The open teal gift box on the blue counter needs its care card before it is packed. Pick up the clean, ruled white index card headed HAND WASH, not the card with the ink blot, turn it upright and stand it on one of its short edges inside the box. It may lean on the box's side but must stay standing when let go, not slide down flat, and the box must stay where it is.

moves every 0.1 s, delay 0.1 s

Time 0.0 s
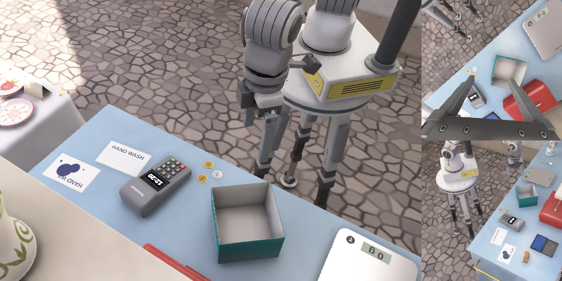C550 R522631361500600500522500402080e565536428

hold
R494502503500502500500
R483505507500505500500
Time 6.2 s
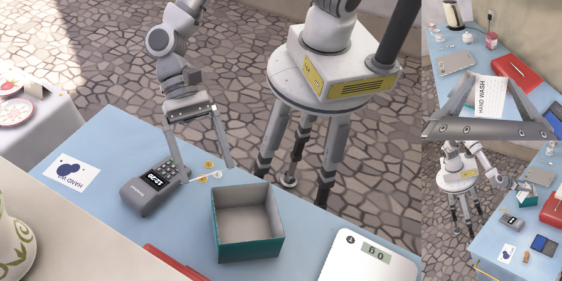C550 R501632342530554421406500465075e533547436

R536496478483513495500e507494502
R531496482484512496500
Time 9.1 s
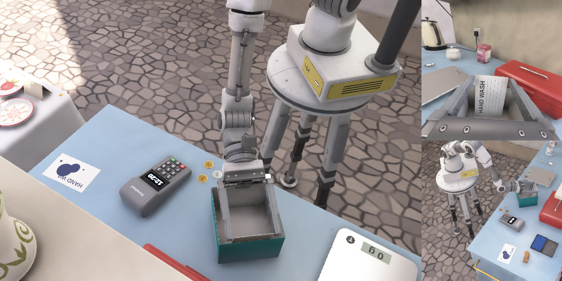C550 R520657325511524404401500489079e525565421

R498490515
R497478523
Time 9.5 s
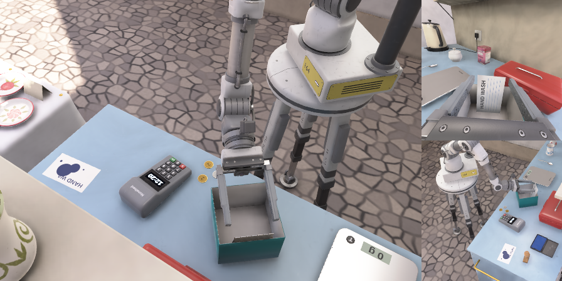C550 R520651332511525404401500489079e526560426

R497466522
R499480512
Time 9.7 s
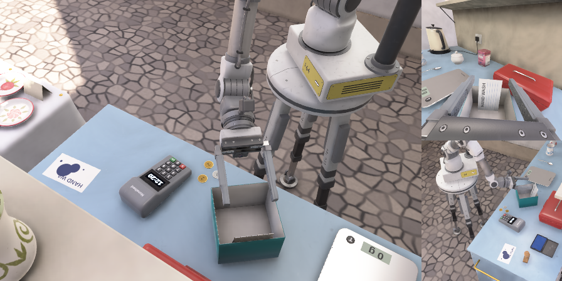C550 R519642338511525404401500489079e530550434

hold
R500499500
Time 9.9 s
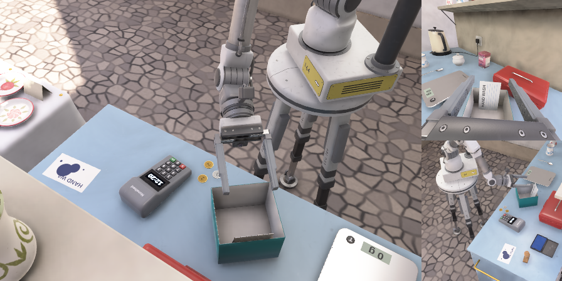C550 R519640339511525404401500489079e531549435

hold
hold
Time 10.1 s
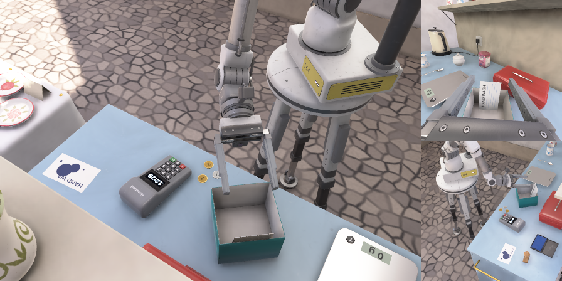C550 R519640339511525404401500489079e531549435

hold
hold
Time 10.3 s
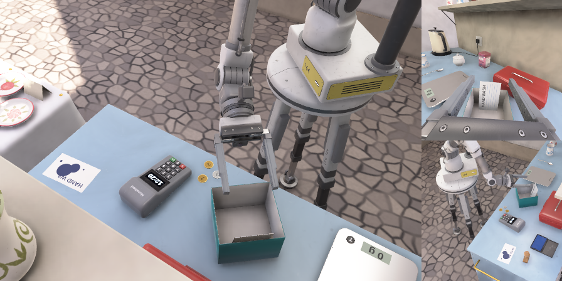C550 R519640339511525404401500489079e531548435

hold
hold
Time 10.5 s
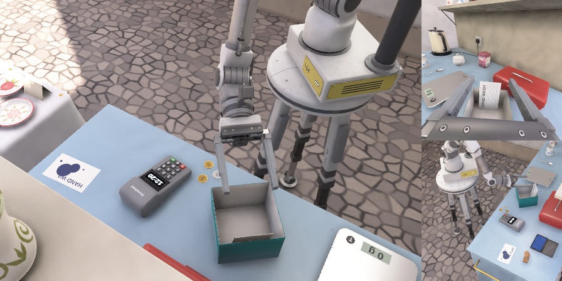C550 R519640339511524404401500489079e531548435

hold
hold
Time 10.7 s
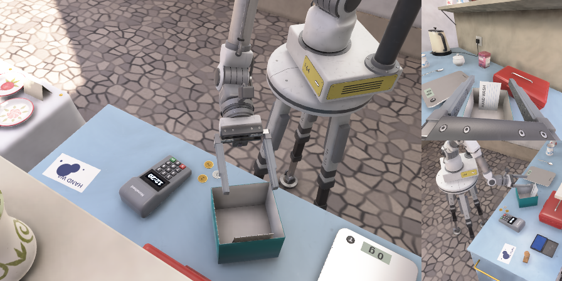C550 R519640339511524404401500489079e531549435

hold
hold
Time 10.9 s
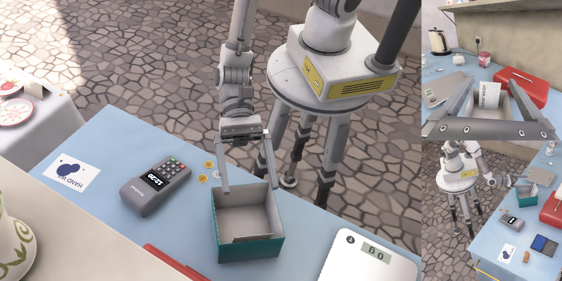C550 R519640339511524404401500489079e531549435

done
